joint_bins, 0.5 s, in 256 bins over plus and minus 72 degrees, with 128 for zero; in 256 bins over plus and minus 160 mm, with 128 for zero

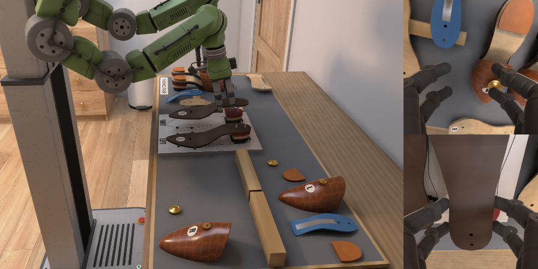R joints -19 -30 70 77 125 135 57, 452 -86 99, 20 -1 -98, 1 100 -1, 53, tips 19 -33 146, 18 36 146, -18 35 146, -18 -36 146. L joints 0 -38 90 64 65 -154 -14, 422 201 125, 0 0 -100, -19 98 0, 51, tips 19 34 147, 18 -33 147, -18 -33 147, -18 34 147. Torso joints 703. Base. Camera 281 -1136 565, 8 87 -48, 100 -9 1

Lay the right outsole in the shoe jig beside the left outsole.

122 128 123 130 129 125 136 77 128 128 128 128 128 128 128 128 128 128 128 128 128 128 128 128 128 128 128 104 128 128 128 128 128 128 128 128 128 128 128 128 128 128 128 128
